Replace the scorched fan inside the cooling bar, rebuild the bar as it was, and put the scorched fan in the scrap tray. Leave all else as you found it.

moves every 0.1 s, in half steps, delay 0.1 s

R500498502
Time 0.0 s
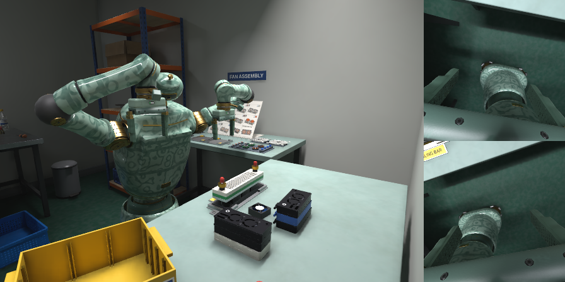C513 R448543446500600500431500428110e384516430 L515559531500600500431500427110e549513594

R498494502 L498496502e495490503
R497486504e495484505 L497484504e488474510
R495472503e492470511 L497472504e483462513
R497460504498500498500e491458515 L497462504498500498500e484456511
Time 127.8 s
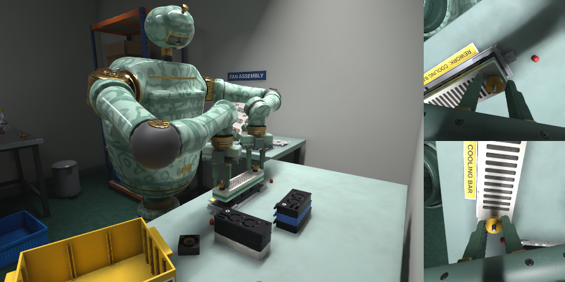C513 R506576425500600500593500464025e473527362 L541577464500600500597500523036e569514531

L500500500500382500500
L500498500500382502500
L500498500500384502500
L500500502502382502500
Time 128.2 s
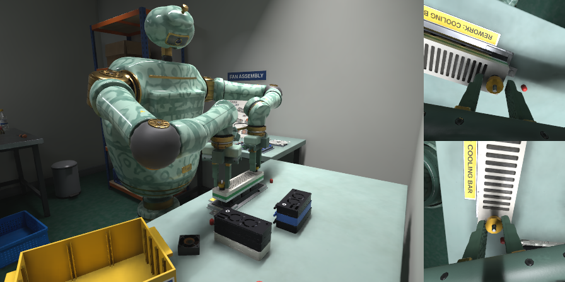C513 R506576425500600500593500464025e473527362 L541577464500600500535500594036e569509530

L500500500502408502500
L500500500500454500500
L500500500500488500475
hold
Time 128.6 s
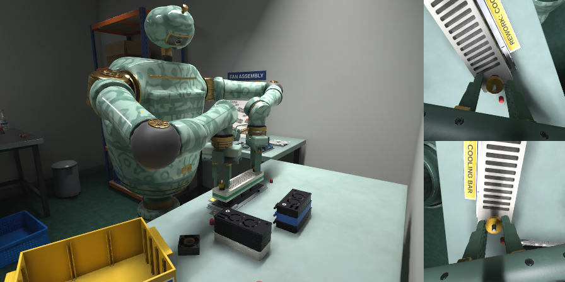C513 R506576425500600500593500464025e473527362 L541577464500600500483500599034e570507530

hold
hold
L500498500500524500500
L500498500500566500500
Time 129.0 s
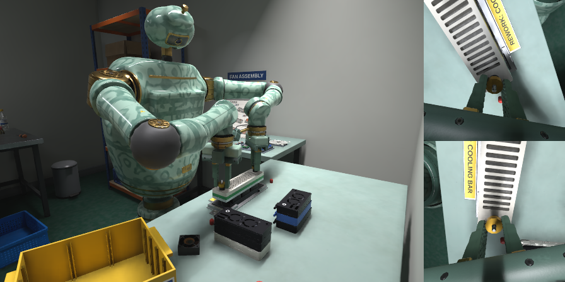C513 R506576425500600500593500464025e473527362 L541577464500600500489500599023e570507530

L500498500498596498500
L500500500498608498500
L500500500498610498500
L500500500500608498500
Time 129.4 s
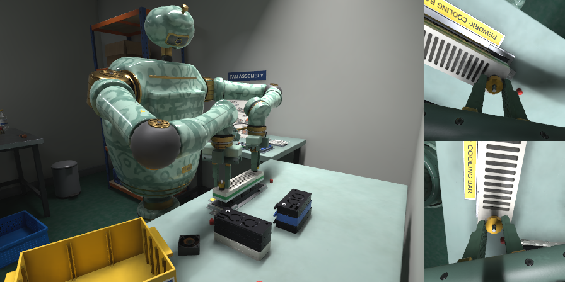C513 R506576425500600500593500464025e473527362 L541577464500600500550500587025e569510530

L500500500500608498500
L500500500498608500500
L498500500498610500500
L500500500500610498500e496526501
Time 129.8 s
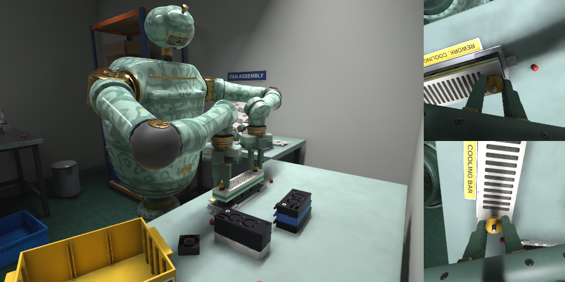C513 R506576425500600500593500464025e473527362 L541577464500600500599500516024e569515531

L500500500500608498500
L500500500500608500500
L500500502500586500500
L500500502500544500500
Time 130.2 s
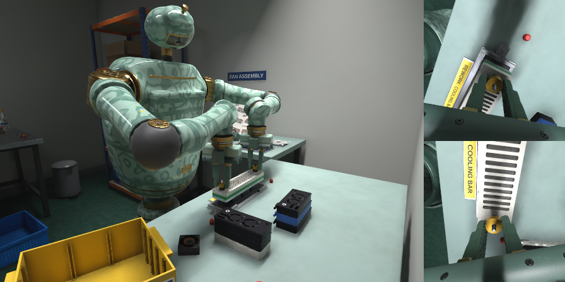C513 R506576425500600500593500464025e473527362 L541577465500600500585500447024e568519532

hold
hold
L500500500500528500500
L500500500498552498500
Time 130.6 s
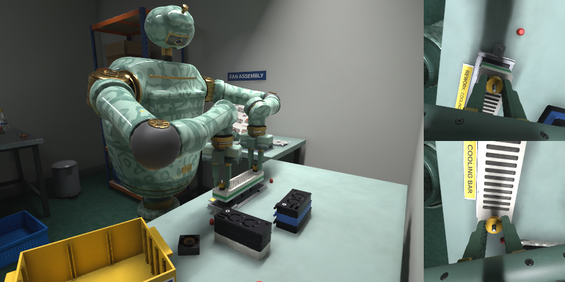C513 R506576425500600500593500463025e473527362 L541577465500600500577500436023e568520532

L500500500498540498500
L500500500500518500500
hold
hold
